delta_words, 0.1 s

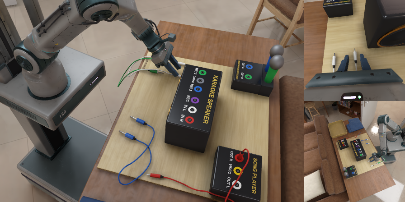R 103 799 818, 62 76 -20, -30 0 -95, 34. Base. Camera 845, 0 77 63, 100 0 0

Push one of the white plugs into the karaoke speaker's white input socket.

R right 7 down 9 near 3 tipaway 0 B500500500
